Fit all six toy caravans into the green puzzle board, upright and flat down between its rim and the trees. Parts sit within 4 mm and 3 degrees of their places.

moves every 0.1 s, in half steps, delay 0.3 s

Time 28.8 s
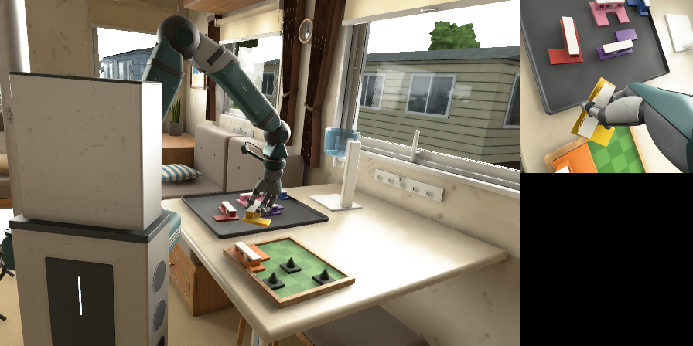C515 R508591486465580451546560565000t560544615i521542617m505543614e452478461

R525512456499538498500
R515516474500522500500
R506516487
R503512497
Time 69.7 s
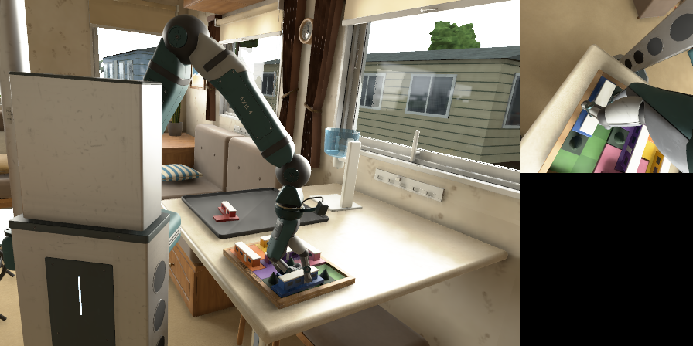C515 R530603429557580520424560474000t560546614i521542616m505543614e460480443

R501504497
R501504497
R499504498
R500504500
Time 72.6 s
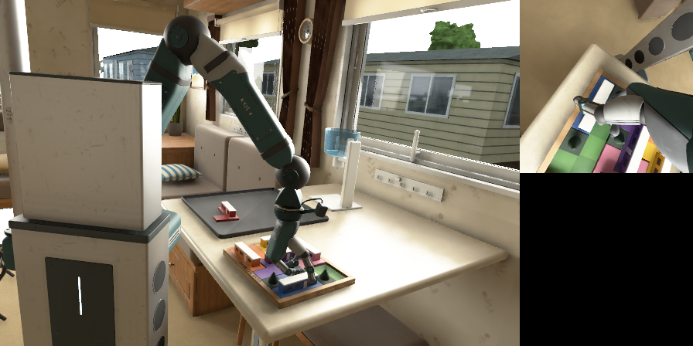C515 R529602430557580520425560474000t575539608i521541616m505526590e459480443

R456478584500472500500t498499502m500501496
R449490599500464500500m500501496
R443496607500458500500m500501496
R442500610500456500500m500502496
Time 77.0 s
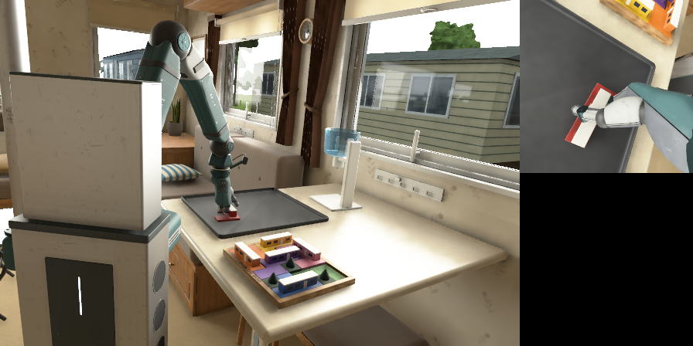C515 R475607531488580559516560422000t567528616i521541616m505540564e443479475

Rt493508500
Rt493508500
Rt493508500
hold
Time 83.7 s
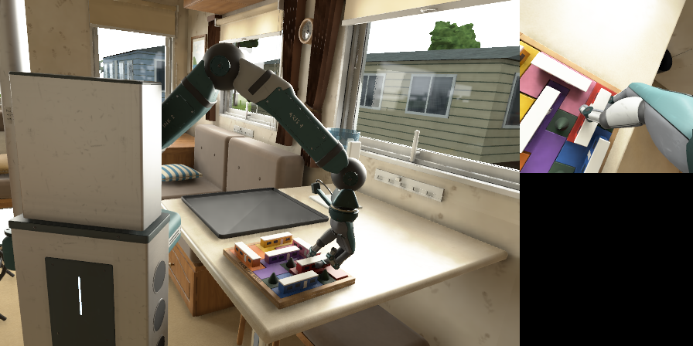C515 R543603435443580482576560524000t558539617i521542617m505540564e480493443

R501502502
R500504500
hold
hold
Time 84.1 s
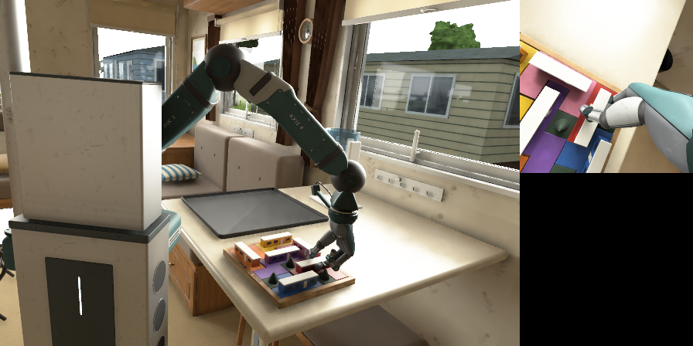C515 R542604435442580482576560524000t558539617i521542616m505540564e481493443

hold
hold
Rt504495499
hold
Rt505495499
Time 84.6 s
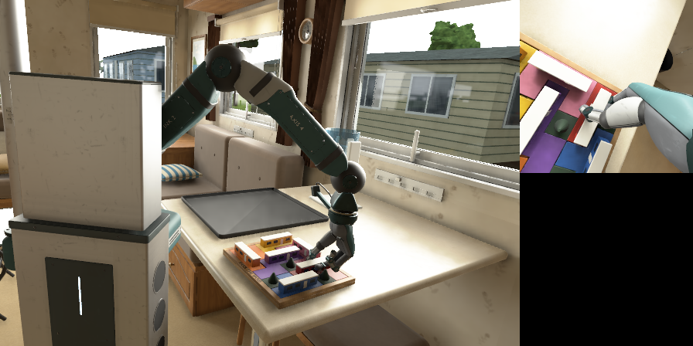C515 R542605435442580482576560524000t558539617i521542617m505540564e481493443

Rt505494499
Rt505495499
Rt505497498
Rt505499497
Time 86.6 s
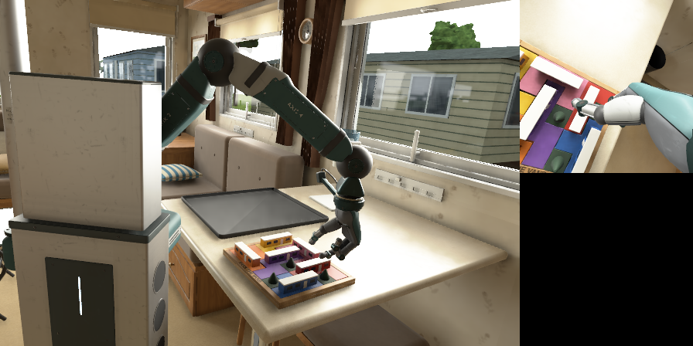C515 R544593431442580484577560521000t573534610i521541616m505540564e477491442

R500456500
R500474500
R500488500
R500496500
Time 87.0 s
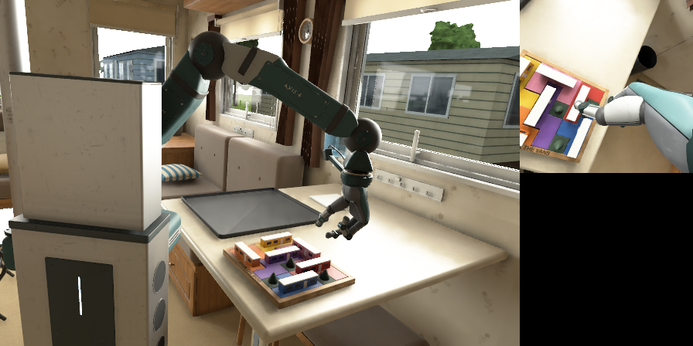C515 R545579428442580485578560519000t569536613i521541616m505540564e473488441

hold
hold
hold
R496496501t476490510i502532509m500503534
R494488502t451472512i503544509m499544560
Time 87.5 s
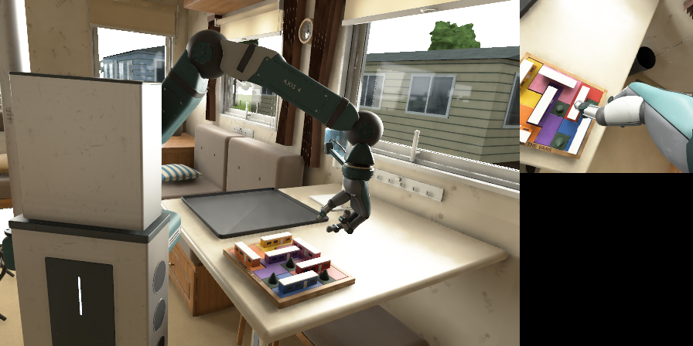C515 R545577428442580485578560520000t569536613i521541616m505540564e472487442

R490478501t455461509i500543508m499556554
R484468503t474463501i498538500m499562526
R480460504t486477498i497524498
R478454505t493489498i498514497m500516500
R480456504
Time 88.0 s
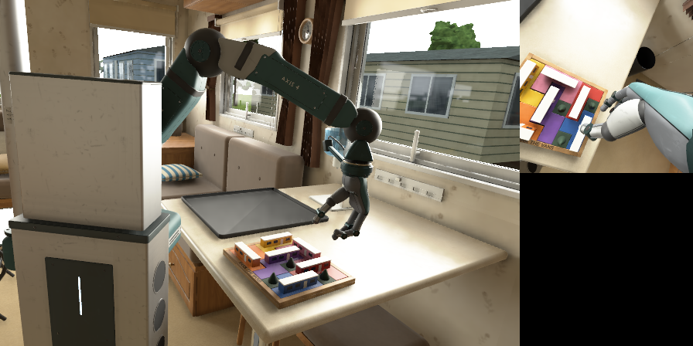C515 R544575429442580485578560520050t529512625i524581626m504571622e470486442

R482462504
R486474503
R490484501
hold
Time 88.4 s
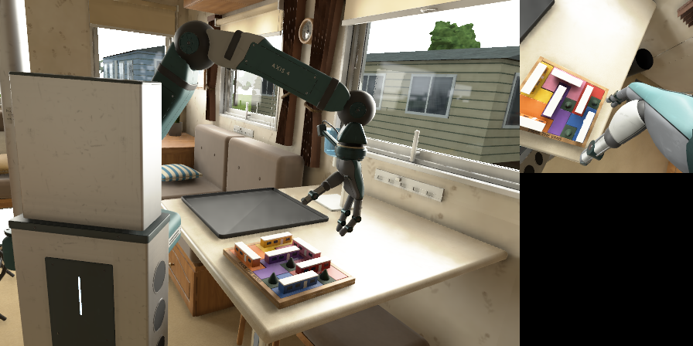C515 R540566429442580485578560520096t516488623i521606624m504606626e464482443

R500498500
hold
hold
hold
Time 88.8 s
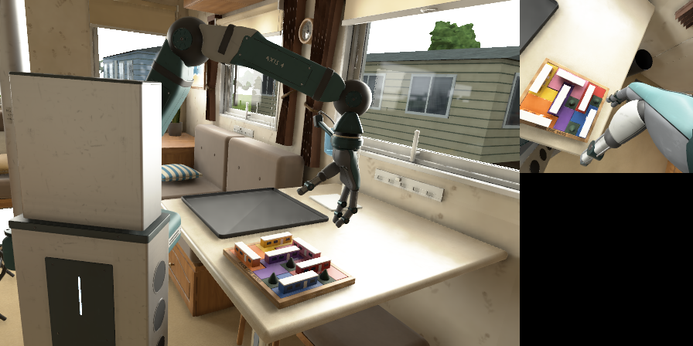C515 R537562430442580485578560520096t516488623i521606624m504606626e462481443

hold
hold
hold
hold
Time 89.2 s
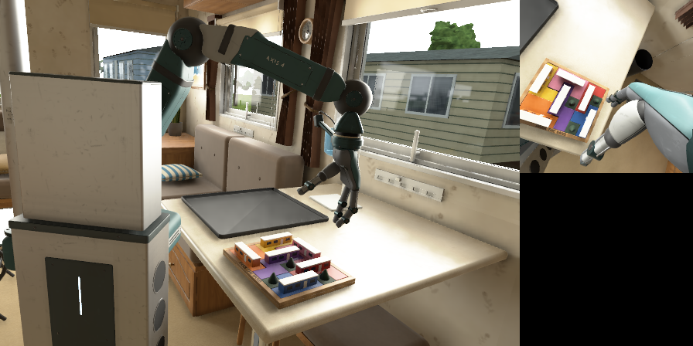C515 R538562430442580485578560520096t516488623i521606624m504606626e462481443

hold
hold
hold
hold
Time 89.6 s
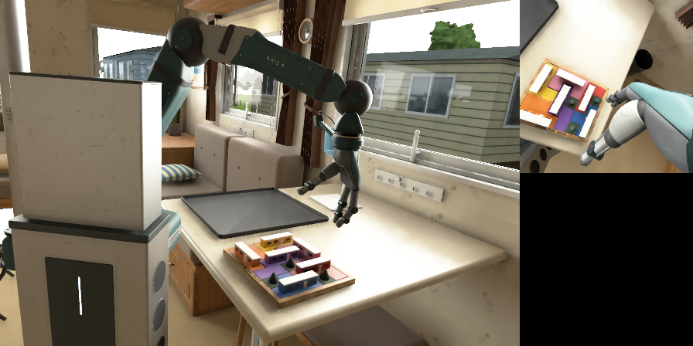C515 R538562430442580485578560520096t516488623i521606624m504606626e462481443

done
